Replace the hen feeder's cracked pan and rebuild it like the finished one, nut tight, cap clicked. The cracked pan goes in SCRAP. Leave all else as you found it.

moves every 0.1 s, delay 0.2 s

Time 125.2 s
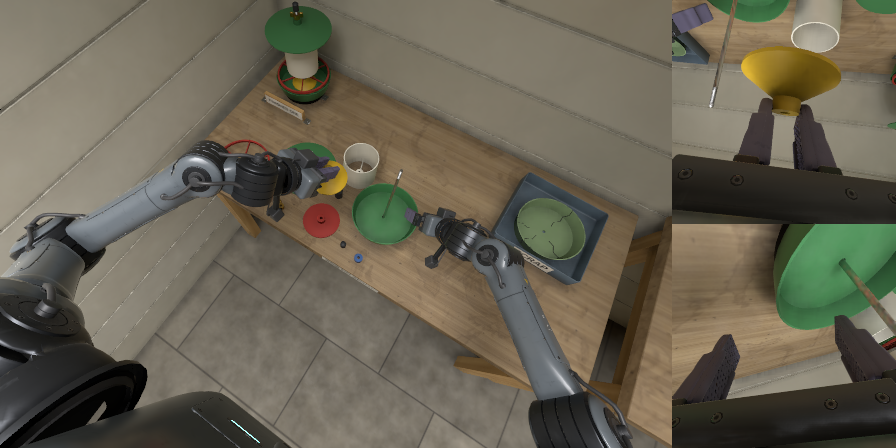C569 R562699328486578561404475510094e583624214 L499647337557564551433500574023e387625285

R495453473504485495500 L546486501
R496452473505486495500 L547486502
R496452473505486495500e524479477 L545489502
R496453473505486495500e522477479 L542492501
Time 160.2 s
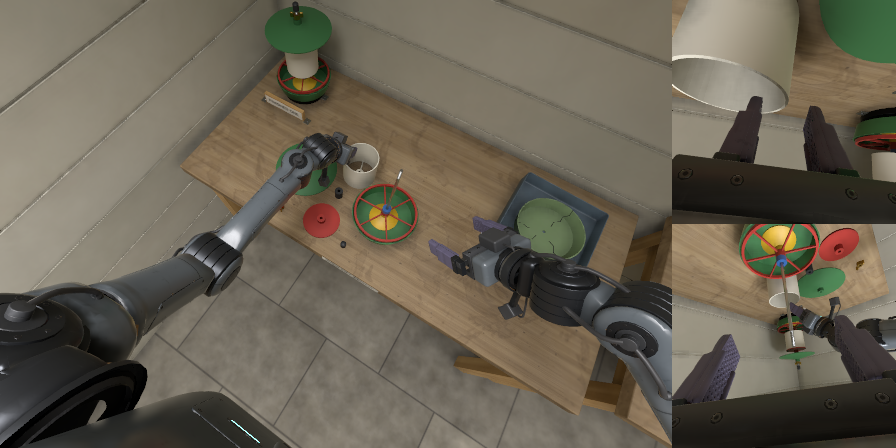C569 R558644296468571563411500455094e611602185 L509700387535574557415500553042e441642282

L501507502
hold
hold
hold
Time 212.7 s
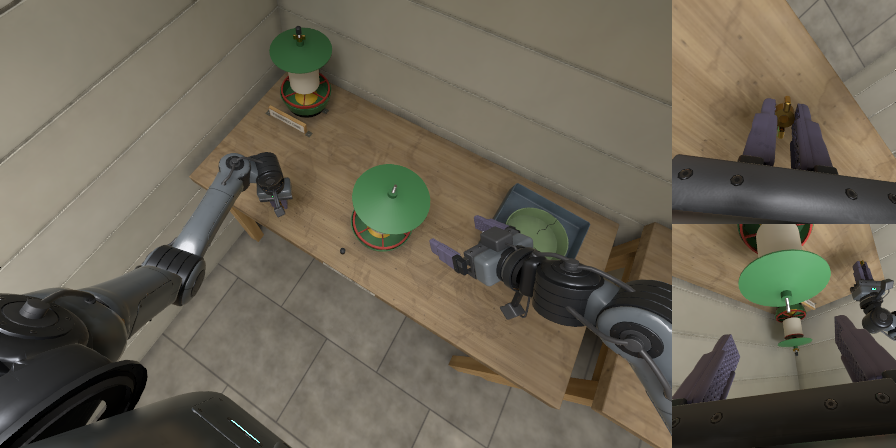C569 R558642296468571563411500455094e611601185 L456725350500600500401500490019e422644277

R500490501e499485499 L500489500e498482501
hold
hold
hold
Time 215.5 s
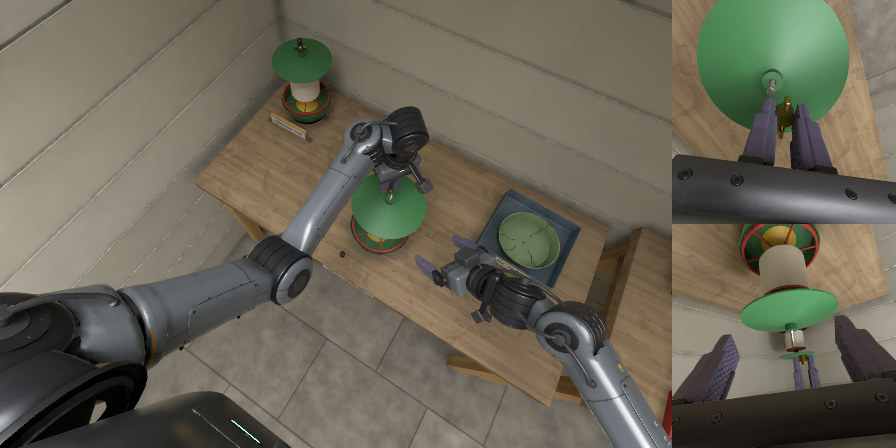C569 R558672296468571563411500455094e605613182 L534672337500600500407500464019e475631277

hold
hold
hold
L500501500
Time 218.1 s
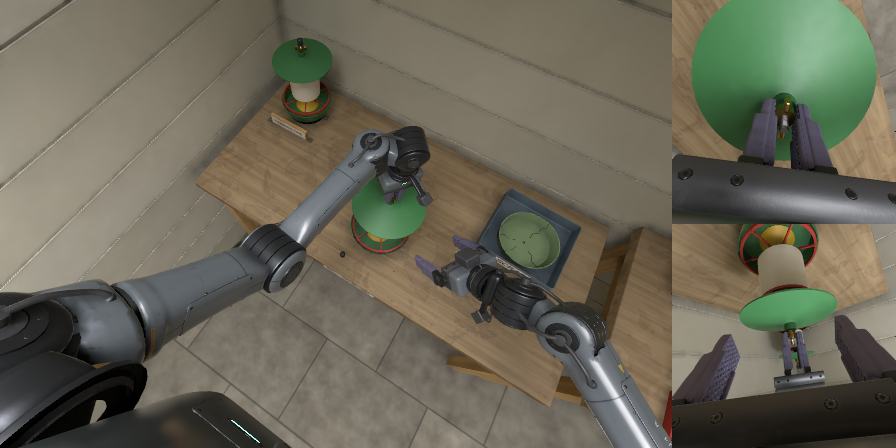C569 R557672296468570563411500455094e605613182 L537685337500600500403500477019e472630282

L501502500500556500500
L500502500500556500500
L500502500500556500500e499492510
L500502500500552500500e499499501
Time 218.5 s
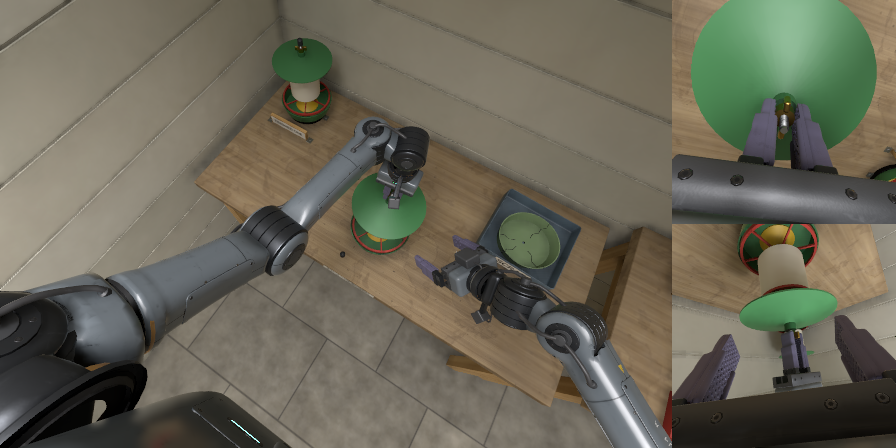C569 R557672296468570563411500455094e605613182 L537685337500600500417500555019e473624288

L500502500500532500500
L500502500500511500500
hold
L500502500500501500500
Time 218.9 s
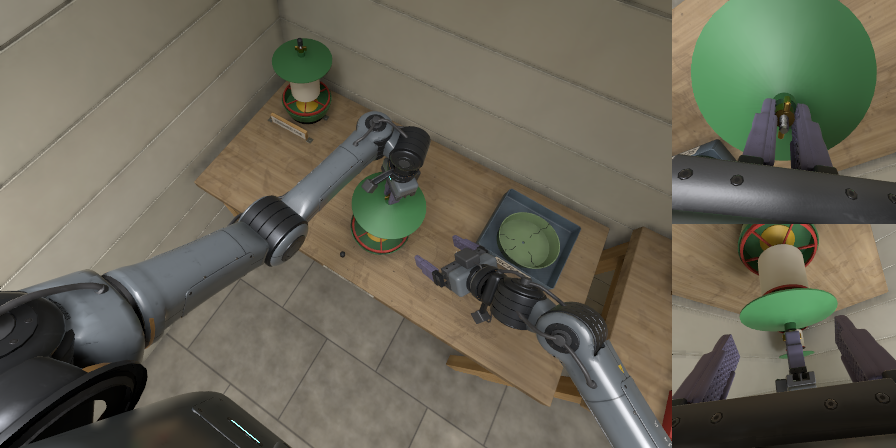C569 R557672296468570563411500455094e605613182 L537686337500600500470500595019e473622291

hold
L500502500500500500533
hold
hold
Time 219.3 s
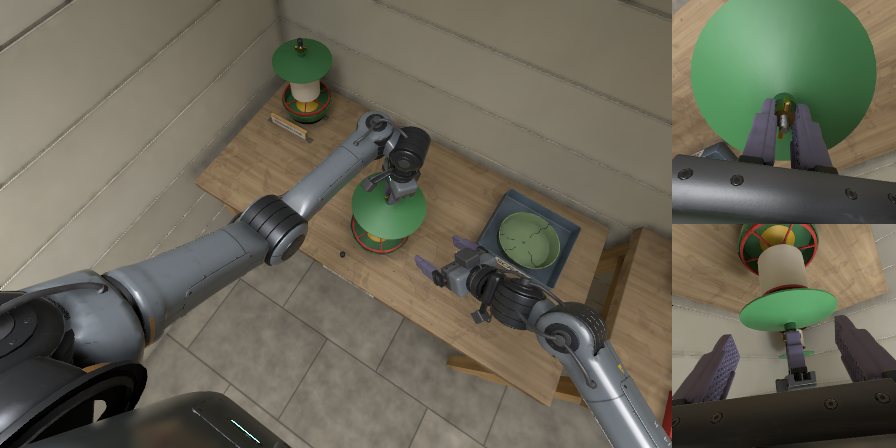C569 R557672296468571563411500455094e605613182 L537686337500600500473500596019e473622291

hold
hold
hold
L500499501
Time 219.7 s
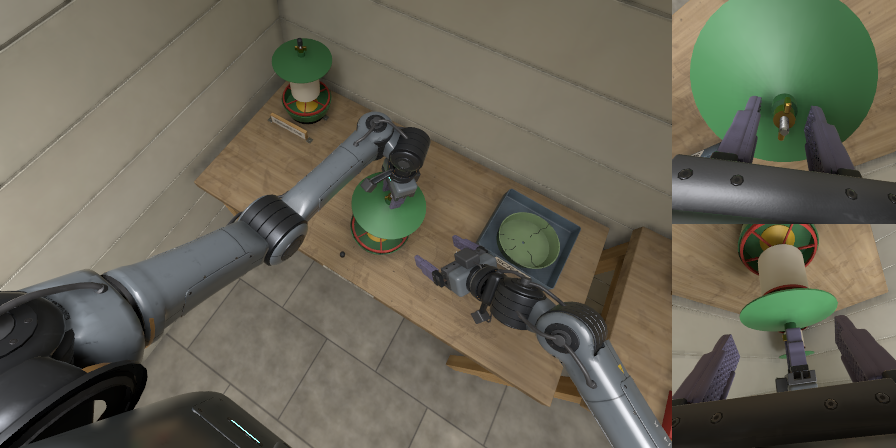C569 R557672296468571563411500455094e605613182 L537686337500600500473500596051e473622291

L499498506
L496496509
L486496503500496500500e497513489
L477499497500492500500e495527474
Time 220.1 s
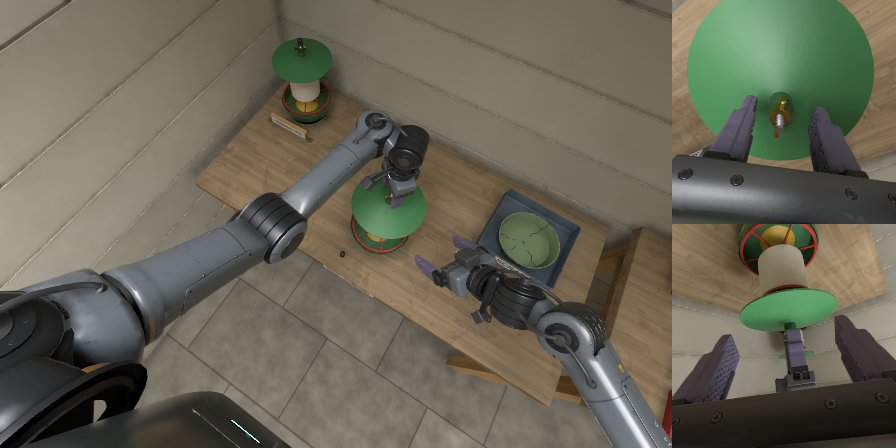C569 R557672296468571563411500455094e605613182 L537686339500600500472500596052e472622292

L477503500500490500500e494521479
L484501510500490500500e493508495
L489499516500490500500
L493499515500490501500
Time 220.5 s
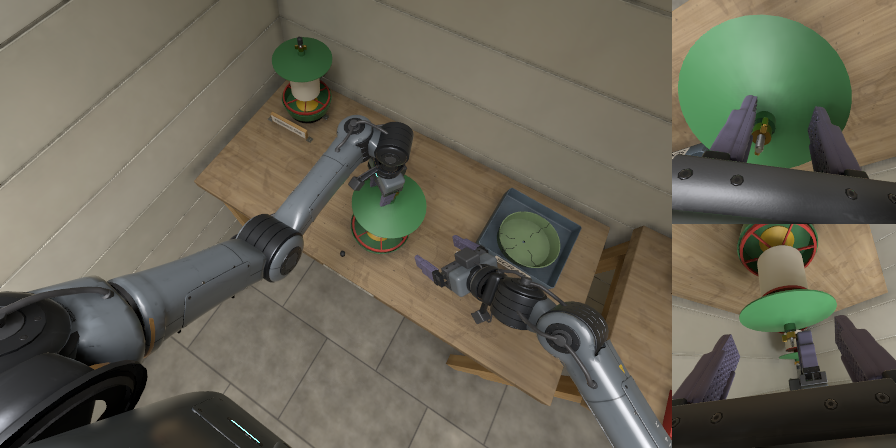C570 R557672296468571563411499455094e605613182 L528685340501600500461500592052e471628285

L504500515500490501500
L517500515500491500500
L522499515501491499500
L522499513501490499500
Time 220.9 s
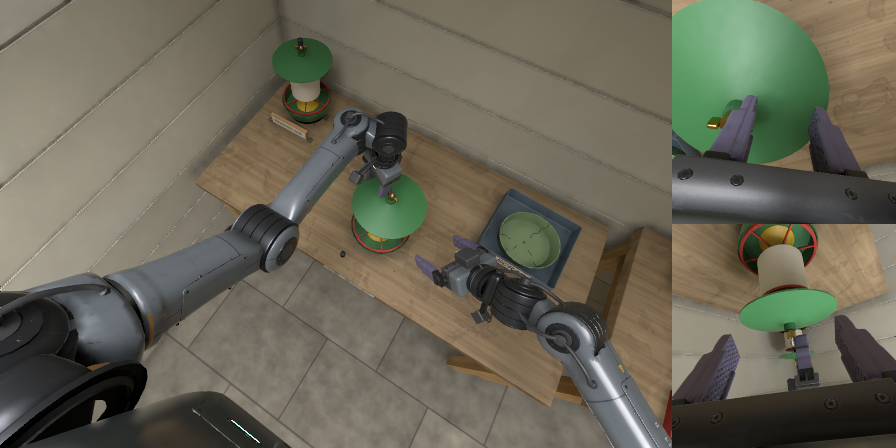C569 R557672296468570563411500455094e605613182 L528685346500600500448500586052e469627289

L516500502500490500500
R500500500 L512500491500490500500
L510501484500490500500
L509501481500491500500
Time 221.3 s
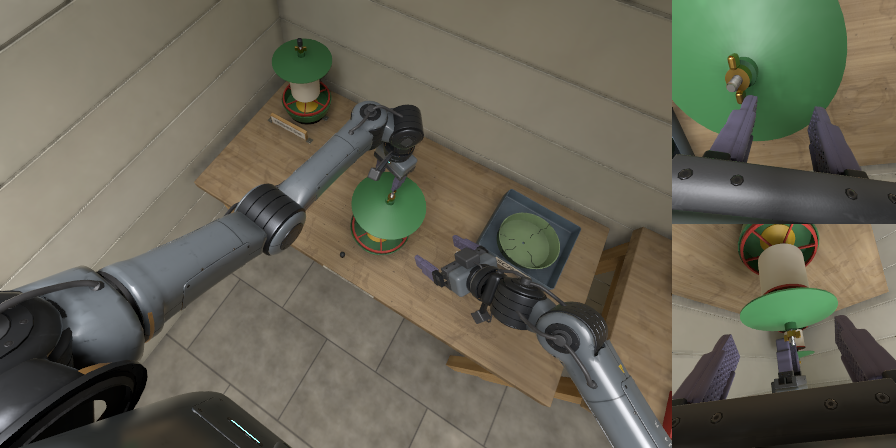C569 R557672296468570563411500455094e605613182 L536685349500600500436500577051e472619295

L499501479500491499500
L487501477500490499500
L479502475500490500500
L478502477500491501500
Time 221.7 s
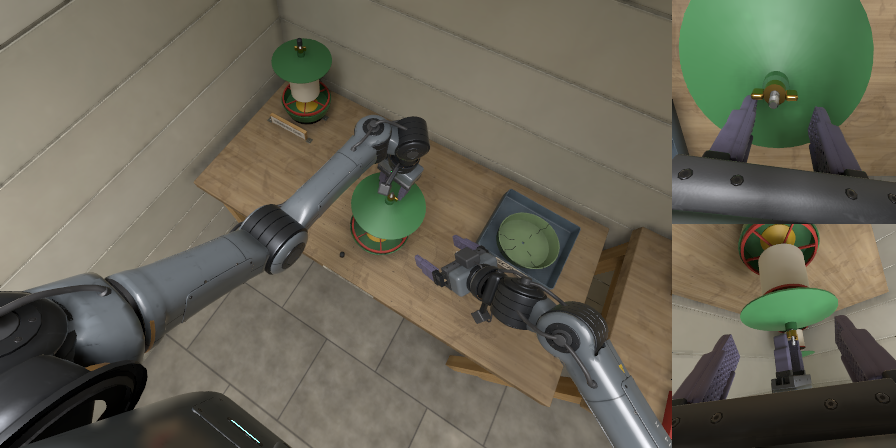C569 R558672296468570563411500455094e605613182 L537685341501600500426500567052e472625288

L480501488500491501500
L482500501500490500500
L483500507499490500500
L485500510499490501500
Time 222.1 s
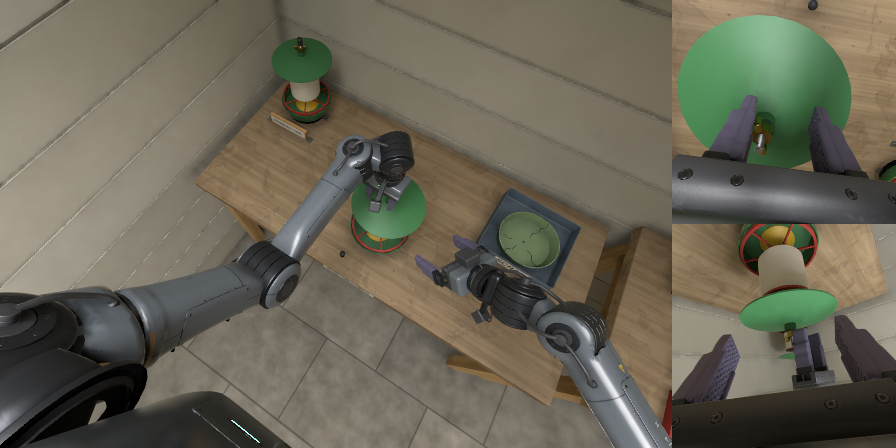C569 R558672296468571563411500455094e605613182 L528685334500600501417500555052e469636275

L494500516500490501500
L504500521501491500500
L510499524500491500500
L511499523500490500500
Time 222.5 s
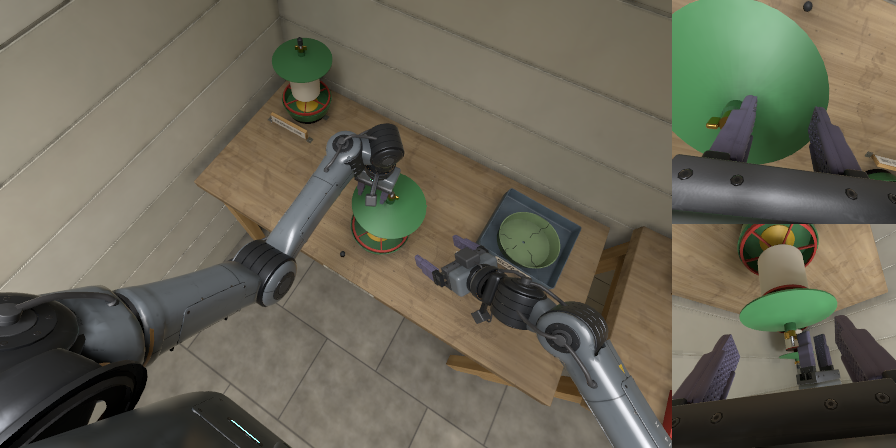C569 R557672296468571563411500455094e605613182 L525685340500600500409500542052e467636276

L513499513501490500500
L515500499501490500500
L517501492500490499500
L517501489500491499500
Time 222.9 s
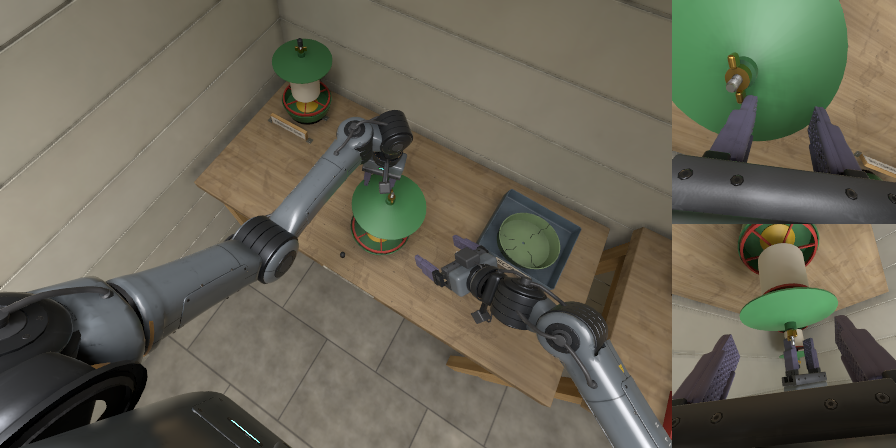C569 R557672296468570563411500455094e605613182 L529685347500600500404499528051e468630285

L510500481500491500500
L502500473500490500500
L497501468500490500500
L495501469500491500500
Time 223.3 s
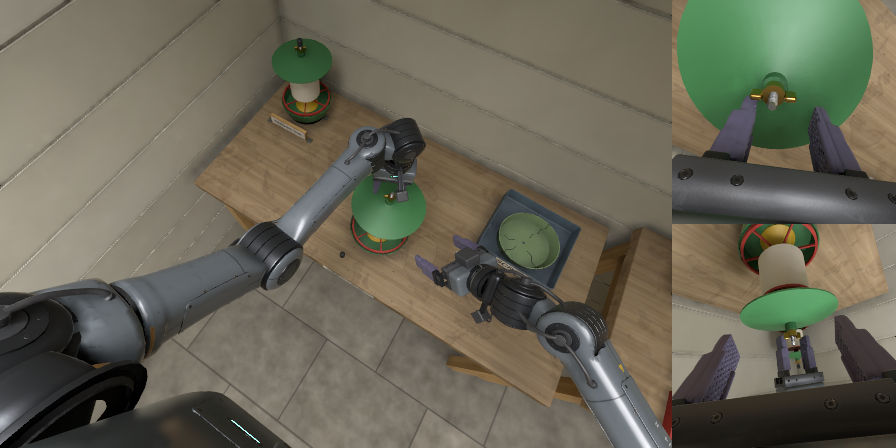C569 R558672296468570563411500455094e605613182 L534685341500600501401500513052e470631282

L490501480500491500500
L485500491499491500500
L482500496499490500500
L482500500500490500500
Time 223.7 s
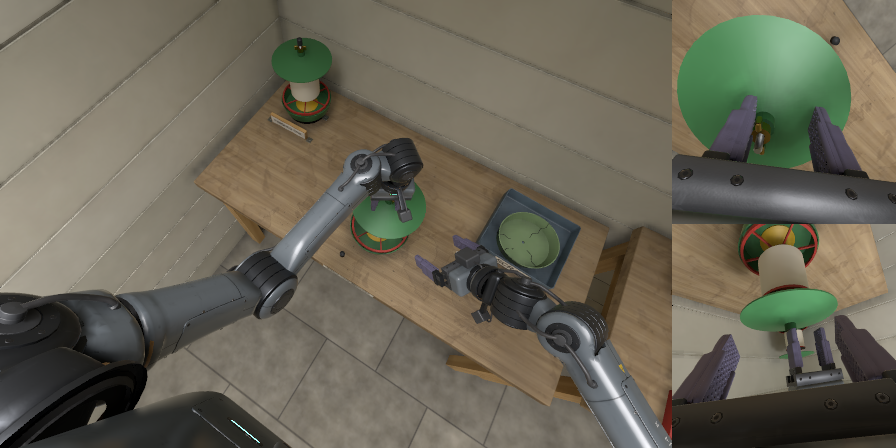C569 R558672296468571563411500455094e605613182 L531685330500600501400500499052e467638271

L486501510500490501500
L492501520500490501500
L496499526500491500500
L497499525500491500500
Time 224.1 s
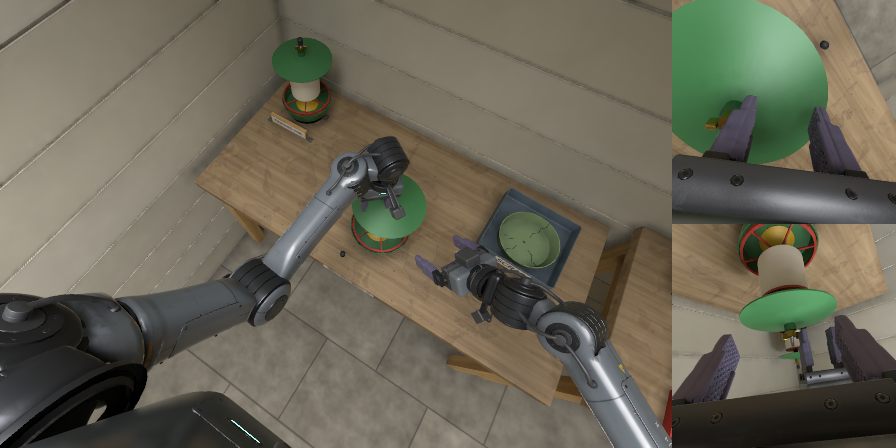C570 R557672296468571563411499455094e605613182 L525685332500600500401500484052e464641268

L504500517500490500500
L513500508500490500500
L518500504501490500500
L519500501501491500500
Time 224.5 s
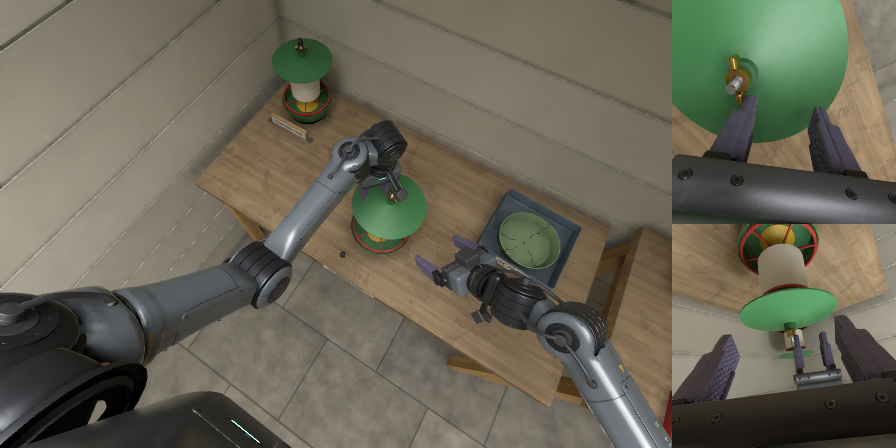C569 R557672296468570563411500455094e605613182 L526685341500600500405500469051e465638275

L517499490500491499500
L516500478500490499500
L516501471500490500500
L514501471500491500500
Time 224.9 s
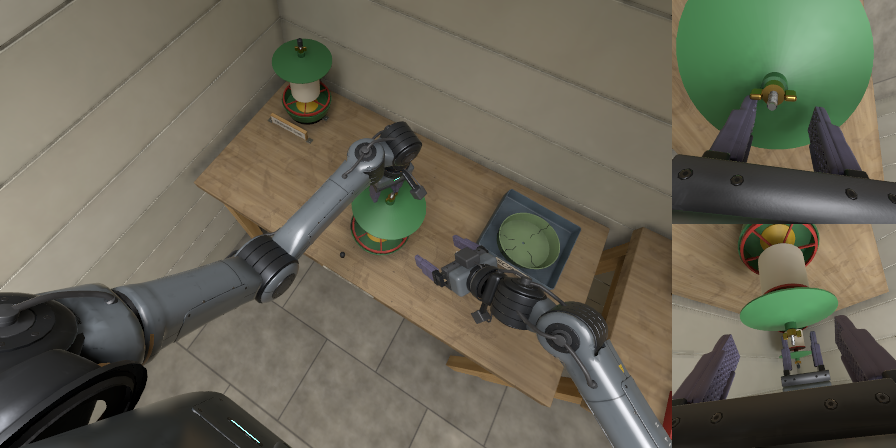C569 R558672296468570563411500455094e605613182 L533685339500600500410500456052e468635277

L504500478500491500500
L492500484500491500500
L487500487500491500500
L486501490499490500500
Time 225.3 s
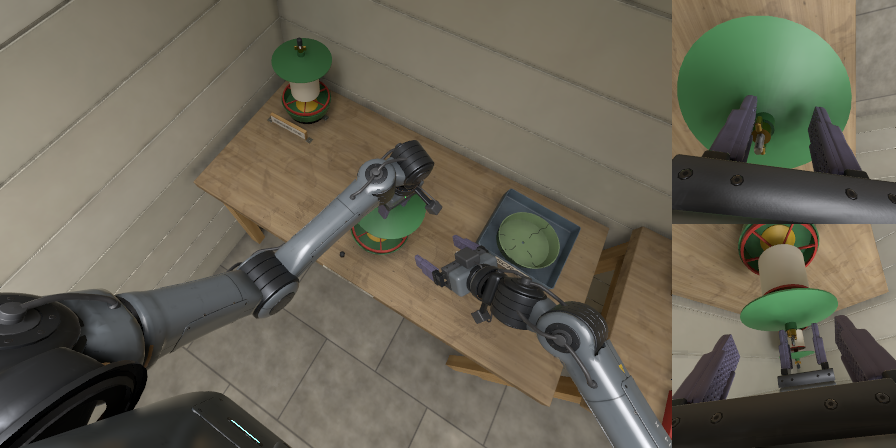C569 R558672296468571563411500455094e605613182 L536685328500600501418500443052e468638271

L484501500499490500500
L481501512500490500500
L480500519500490500500
L483500519500490501500
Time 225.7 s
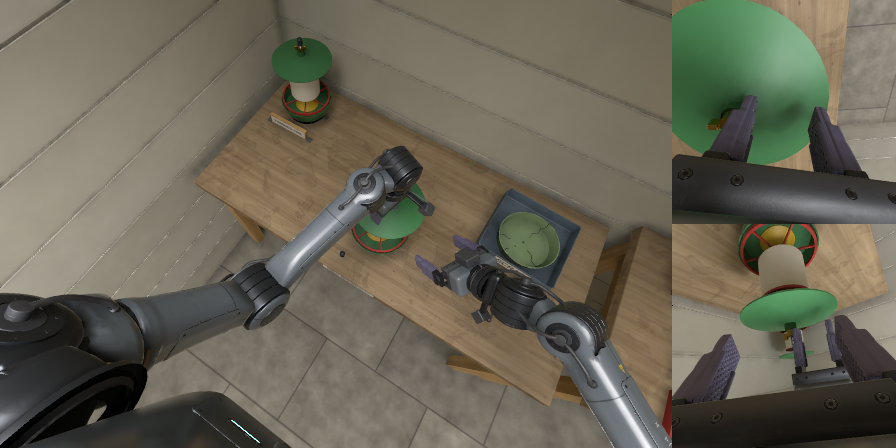C570 R558672296468571563411500455094e605613182 L530686326500600500427500432052e463642267

L495500516500490501500
L507500514500491500500
L513499514501491500500
L515499511501490500500
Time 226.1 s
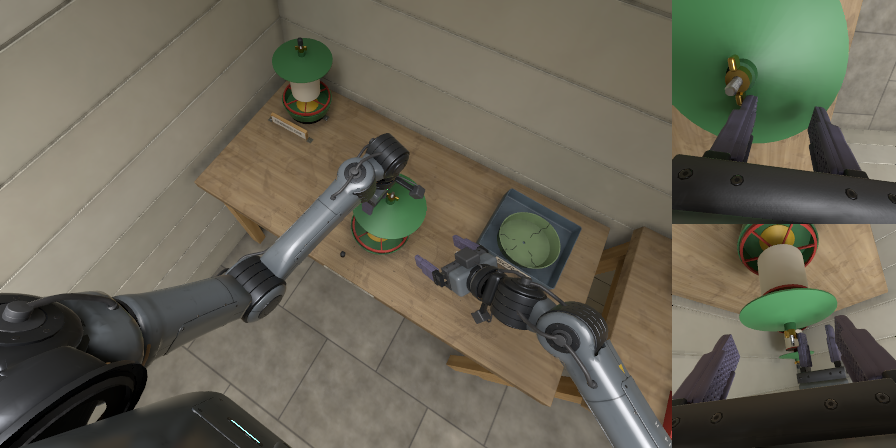C569 R557672296468571563411500455094e605613182 L525686334500600500438500421051e461642270

L520499502500490499500
L523500493500491499500
L519500496500495500500
L512500504
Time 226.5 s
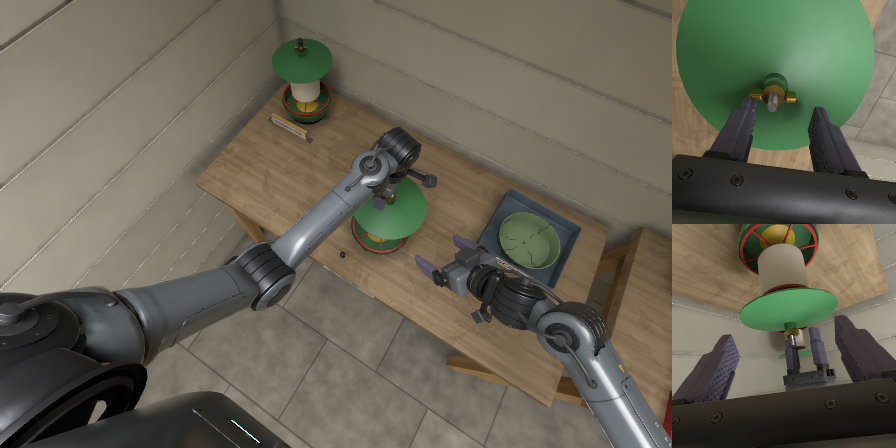C569 R557672296468570563411500455094e605613182 L533686336500600500450500413052e466638274

L505499506
hold
hold
hold
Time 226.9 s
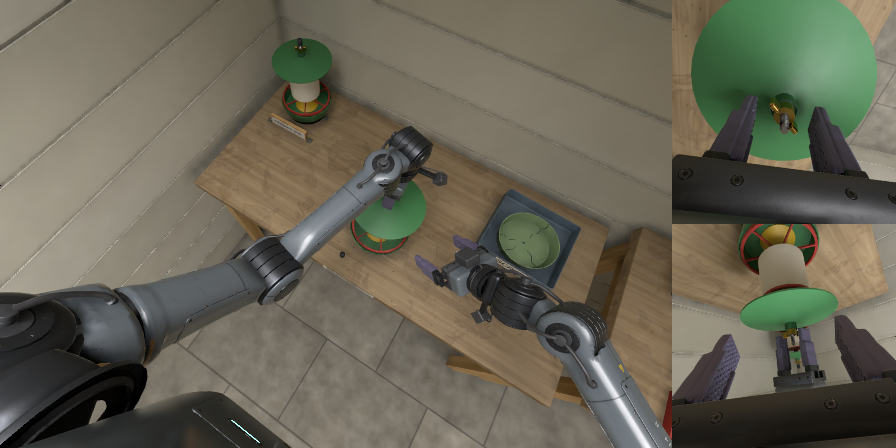C569 R558672296468570563411500455094e605613182 L537685337500600500453500412052e470634276

L500500501500500500460
L500500501500500500460
L500500500500500500460
hold
hold
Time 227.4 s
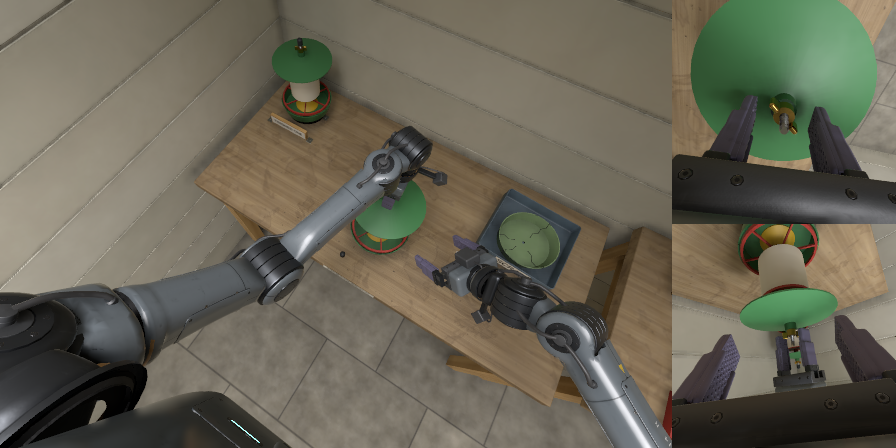C569 R558672296468571563411500455094e605613182 L537686337500600500453500412052e470634276

L500500500500500500462
hold
hold
L500500500500503500500
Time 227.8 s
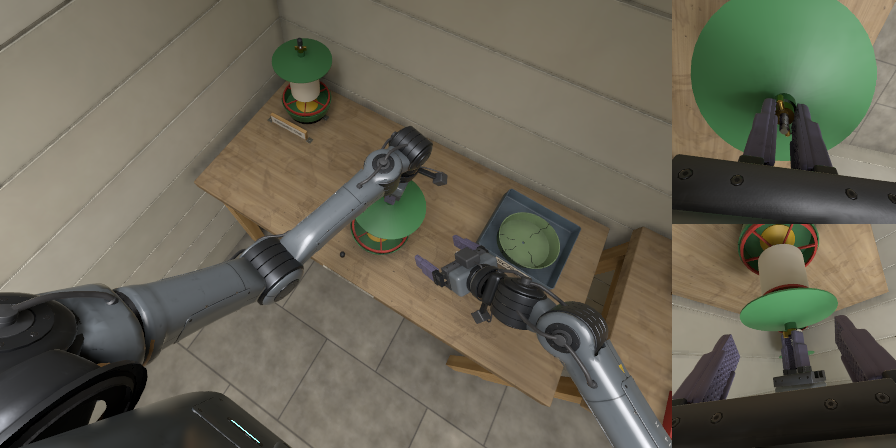C569 R558672296468570563411500455094e605613182 L537685337500600500453500412018e470634276

L500500500500521500500
L500500500500539500500
L500500500500548500500
L500500500500550500500
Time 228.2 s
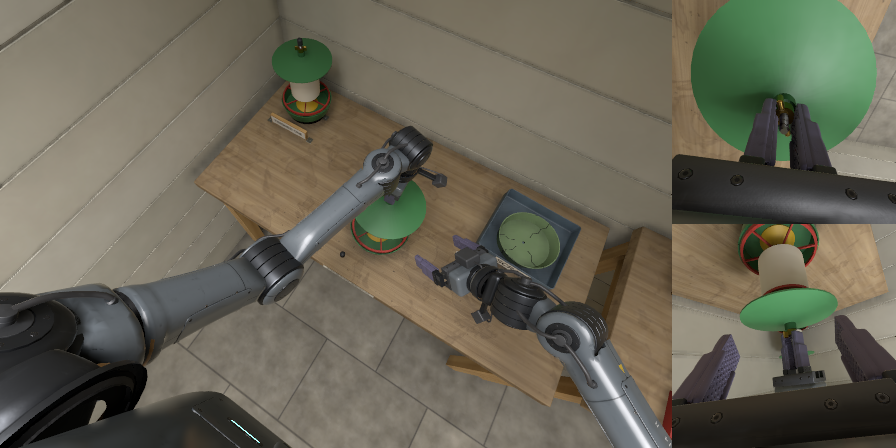C569 R558672296468571563411500455094e605613182 L537685337500600500435500424018e470634277

L500500500500549500500
L500500500500549499500
L500500500500549499500
L500500500500546500500
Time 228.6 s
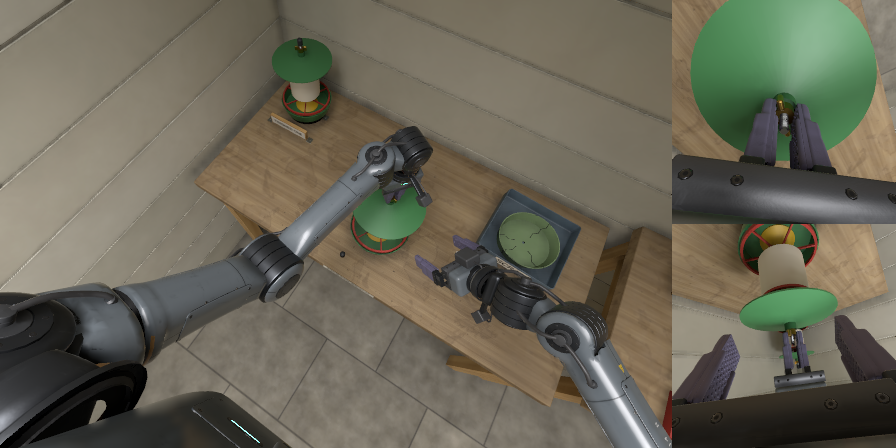C569 R558672296468570563411500455094e605613182 L537686337500600500402500479018e470634278

L500500500500529500500
hold
hold
L500500500500521500500e502494507
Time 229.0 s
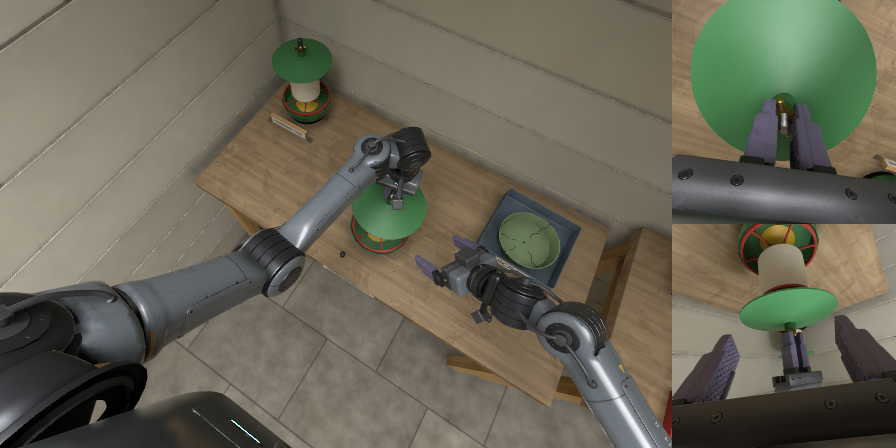C569 R558672296468570563411500455094e605613182 L537686337500600500408500540018e471632280

L501500500500542500500
L501500500500549500500
L501500500500549500500
L501500500500550500500
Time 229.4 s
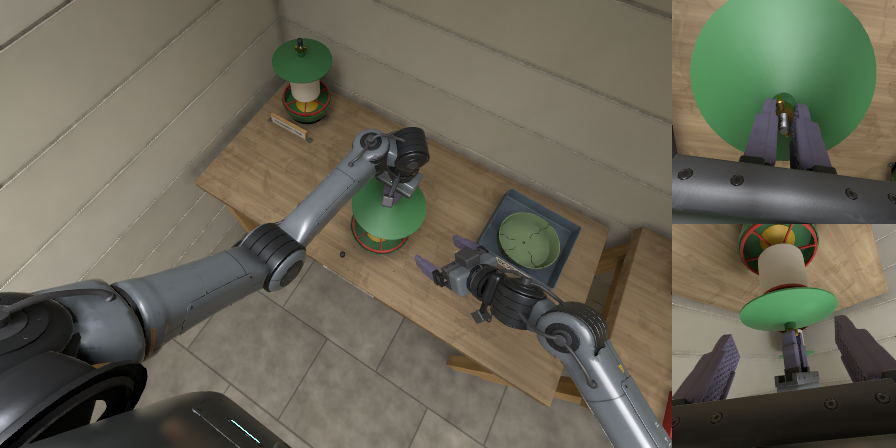C569 R558672296468570563411500455094e605613182 L537686337500600500425500566018e472630282

L501500500500551500500
L501500500500551500500
L501500500500550500500e501491510
L501500500500551500500e500497504
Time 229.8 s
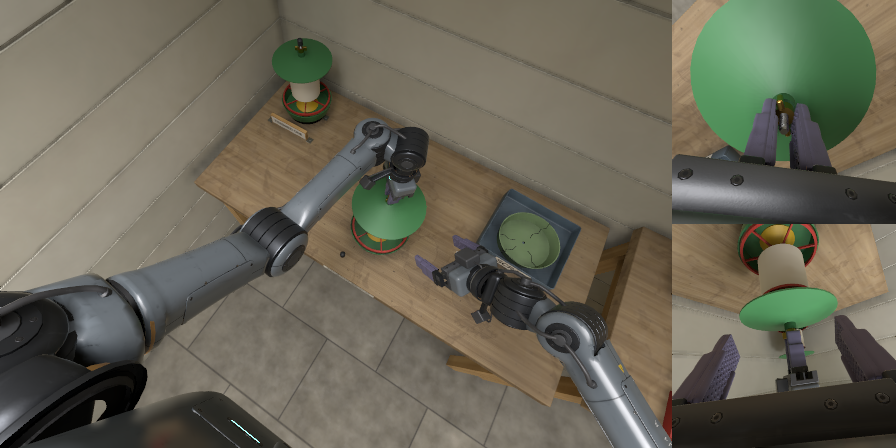C569 R557672296468570563411500455094e605613182 L537686337500600500489500599018e473625288

L501500500500551500500e500500501
L501500500500551500500e500499501
L501500500500548500500e500499501
L501500500500531500500
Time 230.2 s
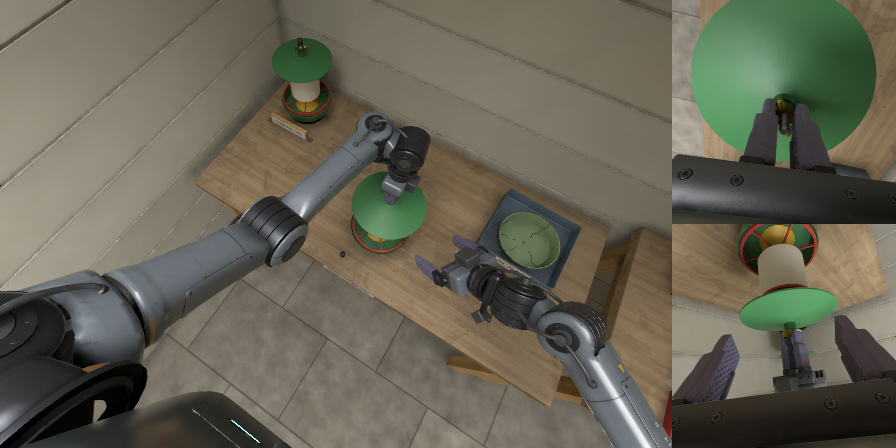C569 R557672296468570563411500455094e605613182 L537686337500600500566500575018e473623290

hold
L500500500500504500500
hold
L500500500500505500500
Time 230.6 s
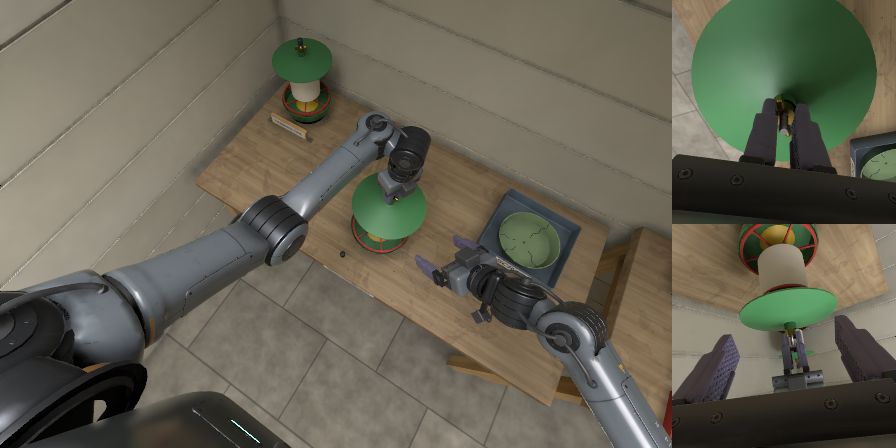C569 R557672296468570563411500455094e605613182 L537686337500600500587500549018e473622291

L501500500500514500500e500501499
L501500500500521500500
L500500500500516500500
L500500500500508500500
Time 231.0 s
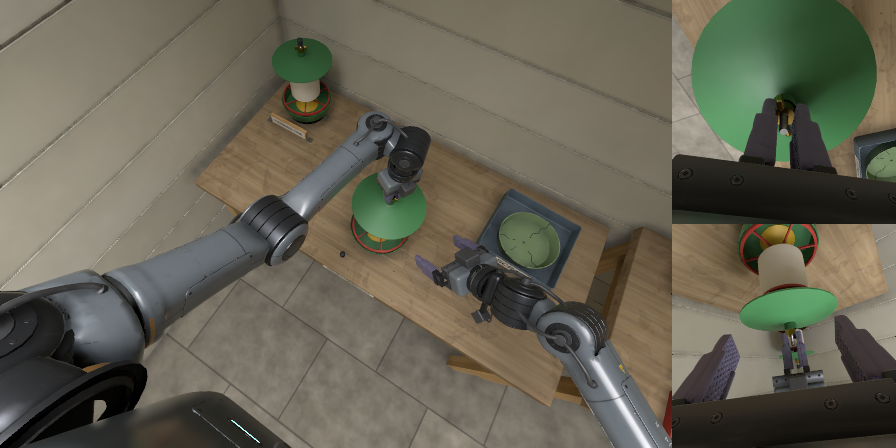C569 R557672296468570563411500455094e605613182 L537686337500600500591500542018e473623291

hold
hold
L500500500500503500524
hold
hold
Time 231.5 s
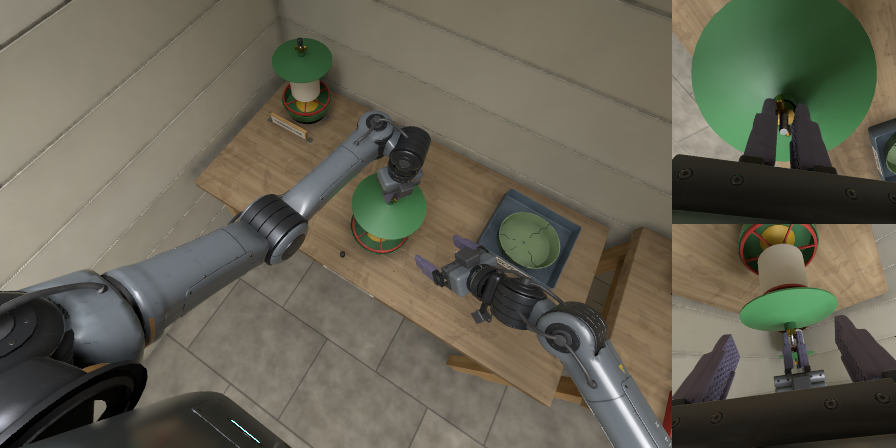C569 R558672296468571563411500455094e605613182 L537686337500600500595500531018e473622291

hold
L500499500
hold
Le500505495
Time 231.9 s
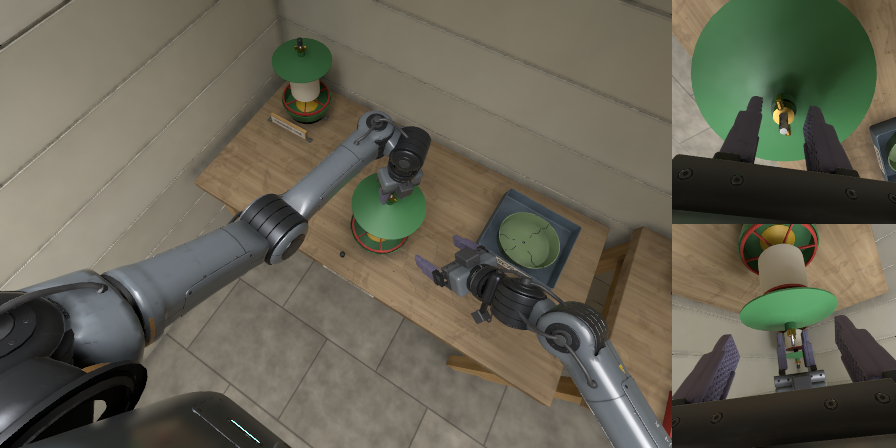C569 R558672296468571563411500455094e605613182 L537686337500600500596500529042e473622291

Le499510489
Le498513486
Le498513486
L500501500e498512487
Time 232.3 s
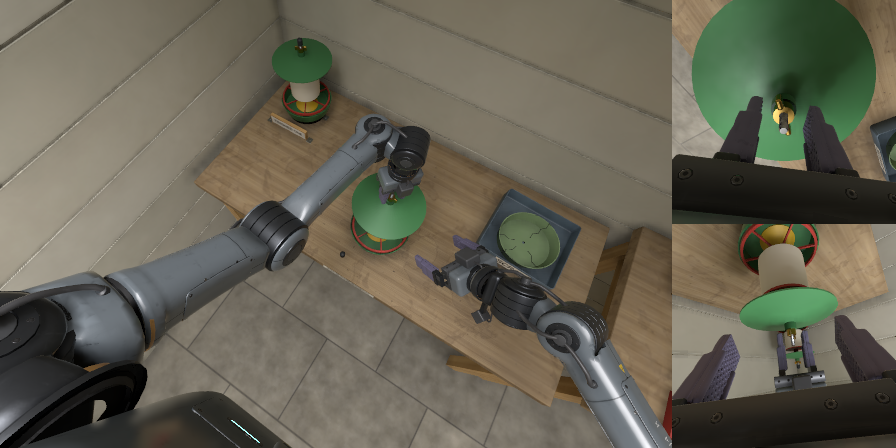C569 R558672296468571563411500455094e605613182 L537685337500600500596500528042e473624289

Le497511488
L500499500500498500500e497510488
L500491500500484500500
L500482500501468500500
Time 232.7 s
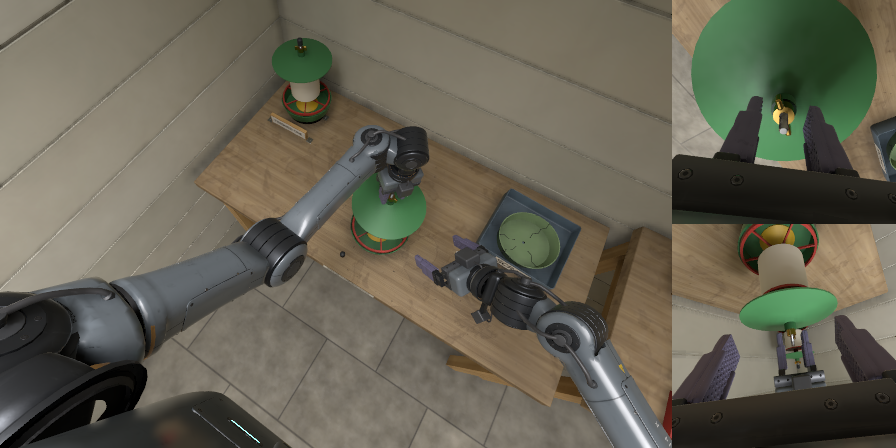C569 R557672296468571563411500455094e605613182 L537685337500600500596500529042e472629283

L500478500501460500500
L500478499500458500500
L496481497501457499500
L491486494502459498500
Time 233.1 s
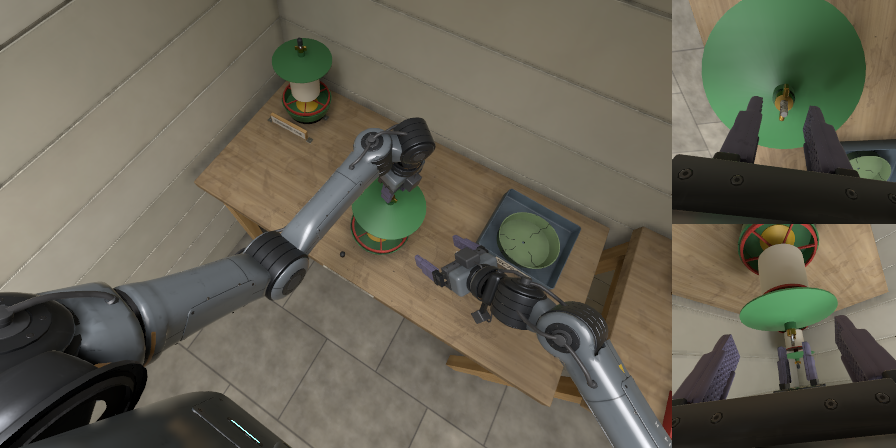C569 R558672296468571563411500455094e605613182 L537678337500600500572500570042e473632278

L481499486504467495500
L470512479506475493500
L463521474507480491500
L464522474507483490500
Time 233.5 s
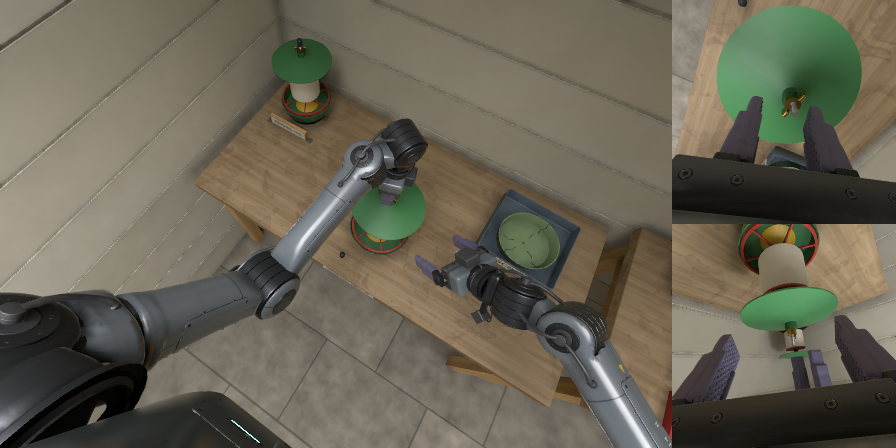C569 R558672296468570563411500455094e605613182 L531674333505600506523493597042e468638271

L465523475506483490500
L466525476506483489500
L469531479506483488500
L475537482505483487500e438502476
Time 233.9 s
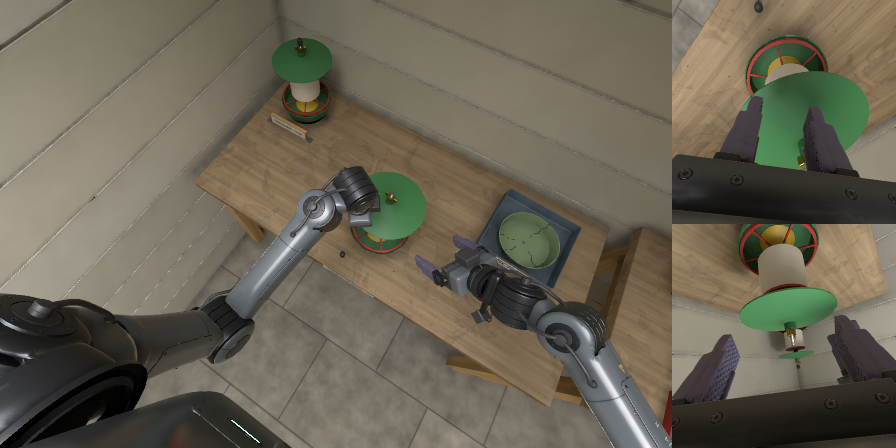C569 R558672296468571563411500455094e605613182 L515684322517597518494482598042e446651253

L483543488505483487500e448497484
L490547493504484486500e462496488
L494549497504484486500e478497486
L495550498503485486500e493498483
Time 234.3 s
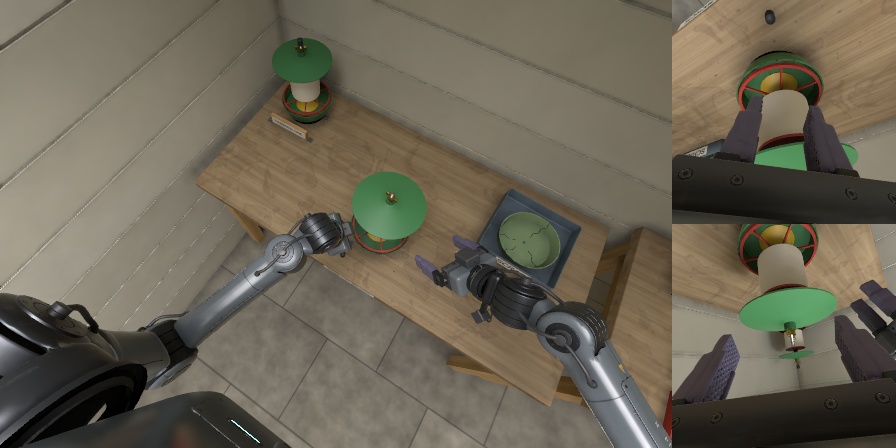C569 R557672296468570563411499455094e605613182 L505701315529590532465479591042e420652243

L497551498503486485500
L497550499503486485500
L497548498502487485500
L497545498501488486500
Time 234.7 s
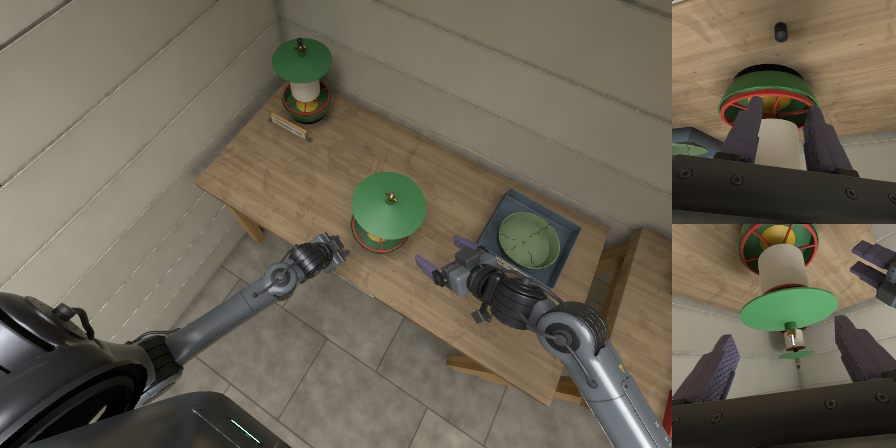C569 R558672296468571563411500455094e605613182 L503723314539581543441486580042e415651236

L498537498501491488500
L500526499501494491500
L500514499500496495500
hold
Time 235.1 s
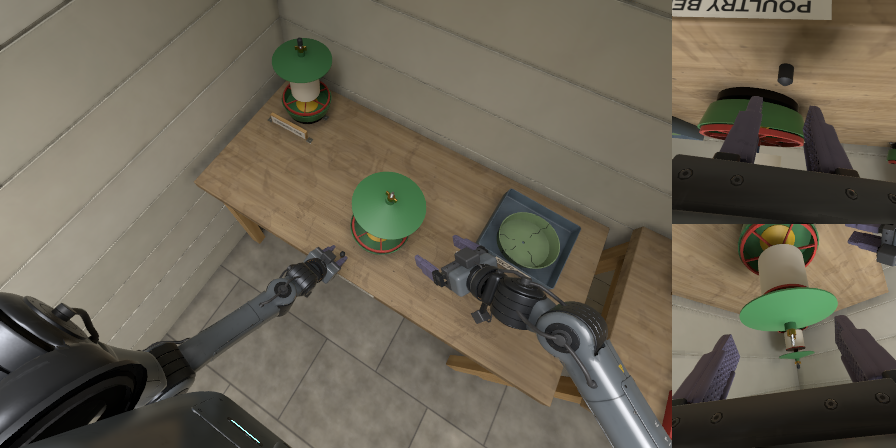C569 R558672296468571563411500455094e605613182 L502741313547572552428498569042e420652233

hold
L499500501
L500501501
L504507505
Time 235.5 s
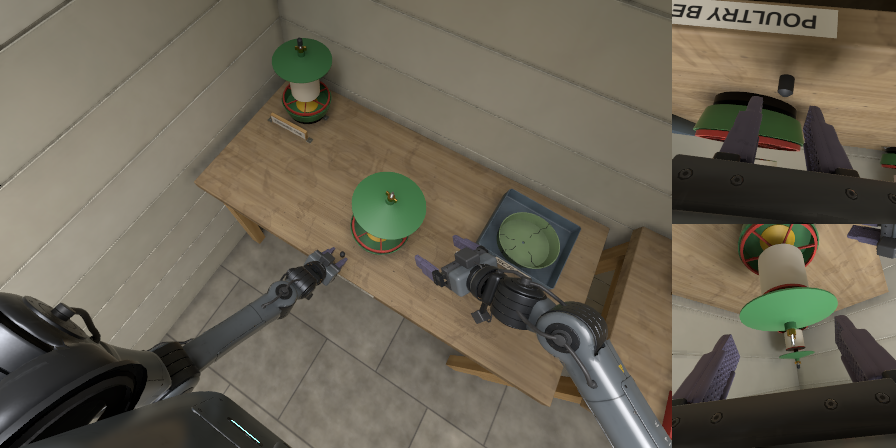C569 R558672296468571563411500455094e605613182 L502743313548570553426500567042e422652233

L508513509
L510514511
L509513509
L507512507
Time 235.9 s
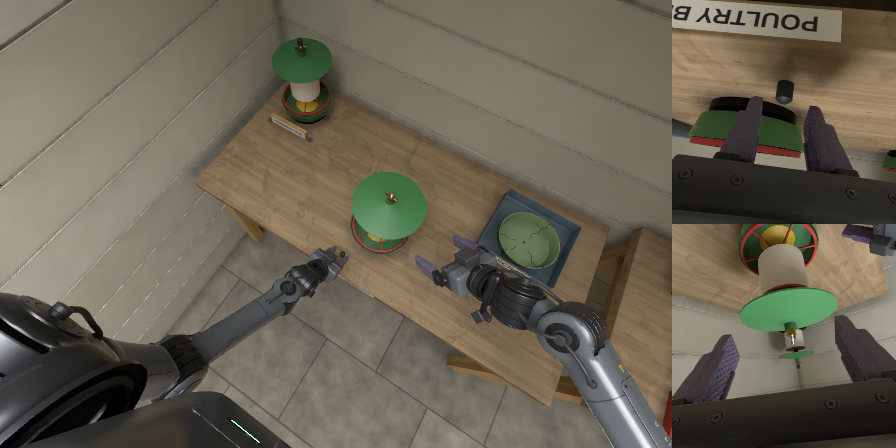C569 R558672296468571563411500455094e605613182 L504747316548570553426500567042e426652236

L506510506
L503505504
hold
L499501500
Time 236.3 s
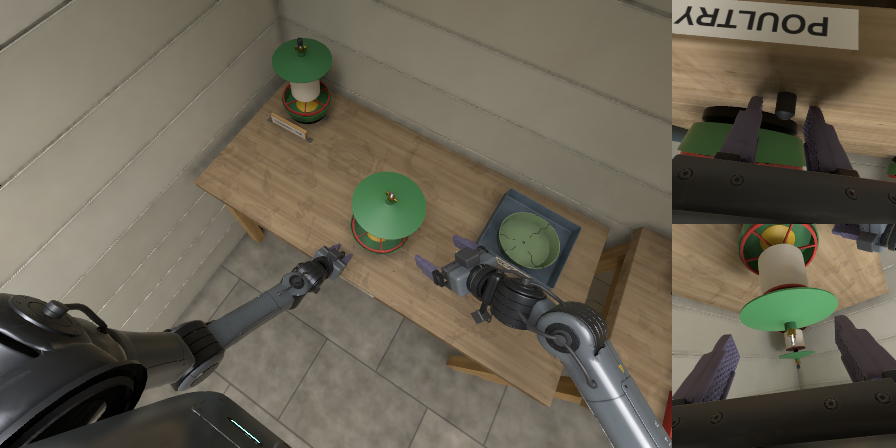C569 R558672296468571563411500455094e605613182 L507752319548570553426500567042e432653242

hold
hold
L500500500500500500460
L500500499500500500460
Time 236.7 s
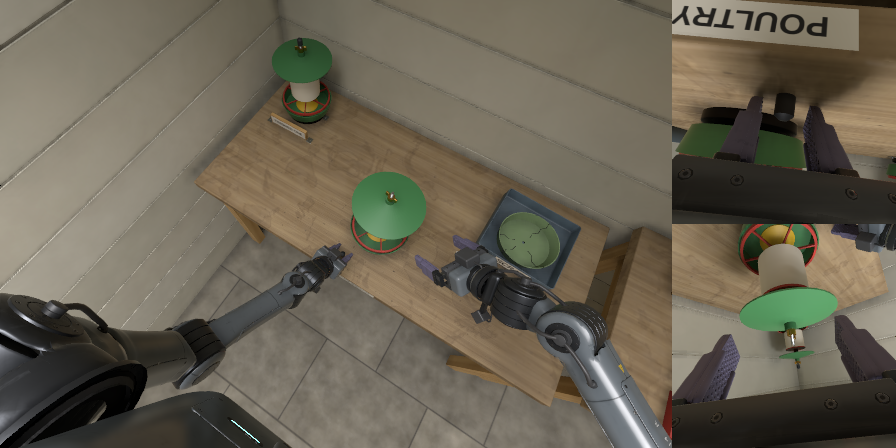C569 R558672296468571563411500455094e605613182 L507752319547571553426500567042e433653243

L500500500500500500460
hold
L500500500500500500462
hold
hold
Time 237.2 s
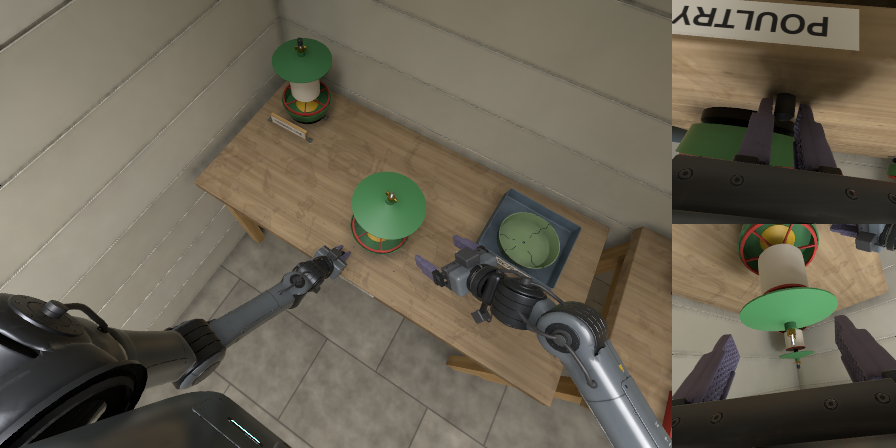C569 R558672296468571563411500455094e605613182 L507752319547571553426500567018e433653243

hold
L500498500
L500487500
L500475500
L501462499500501500500
